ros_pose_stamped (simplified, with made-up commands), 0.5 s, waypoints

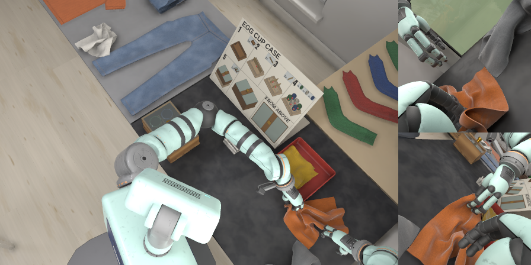R 561 -192 92, -1 3 -100, -16 99 3, 48, tips 12 9 104, 18 70 105, 3 69 105. L 516 -24 61, 1 -3 -100, -42 91 -4, 1, tips 13 -36 102, 18 -49 104, 3 -51 104. Base. Camera 117 -147 1228, 19 39 -90, 90 -43 0
right_pose: {position: {x: 0.5613, y: -0.1915, z: 0.0917}, orientation: {x: 0.079, y: -0.997, z: -0.016, w: 0.002}}
right_gripper: {position: 0.0479}
right_thumb: {thumb_x: 0.0124, thumb_y: 0.0090, thumb_z: 0.1042}
right_index: {index_x: 0.0180, index_y: 0.0695, index_z: 0.1054}
right_middle: {middle_x: 0.0030, middle_y: 0.0694, middle_z: 0.1051}
left_pose: {position: {x: 0.5163, y: -0.0244, z: 0.0613}, orientation: {x: -0.217, y: 0.976, z: -0.017, w: 0.004}}
left_gripper: {position: 0.0008}
left_thumb: {thumb_x: 0.0131, thumb_y: -0.0363, thumb_z: 0.1021}
left_index: {index_x: 0.0175, index_y: -0.0488, index_z: 0.1041}
left_middle: {middle_x: 0.0031, middle_y: -0.0507, middle_z: 0.1042}
base: {forward: 0.0000, left: 0.0000, turn_left: 0.000}

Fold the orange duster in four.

right_pose: {position: {x: 0.5613, y: -0.1916, z: 0.0916}, orientation: {x: 0.079, y: -0.997, z: -0.016, w: 0.002}}
right_gripper: {position: 0.0480}
right_thumb: {thumb_x: 0.0125, thumb_y: 0.0087, thumb_z: 0.1042}
right_index: {index_x: 0.0172, index_y: 0.0694, index_z: 0.1054}
right_middle: {middle_x: 0.0030, middle_y: 0.0696, middle_z: 0.1051}
left_pose: {position: {x: 0.5151, y: -0.0215, z: 0.0613}, orientation: {x: -0.223, y: 0.975, z: -0.016, w: 0.004}}
left_gripper: {position: 0.0000}
left_thumb: {thumb_x: 0.0146, thumb_y: -0.0462, thumb_z: 0.0980}
left_index: {index_x: 0.0171, index_y: -0.0408, index_z: 0.1010}
left_middle: {middle_x: 0.0033, middle_y: -0.0478, middle_z: 0.1031}
base: {forward: -0.0001, left: 0.0000, turn_left: 0.000}
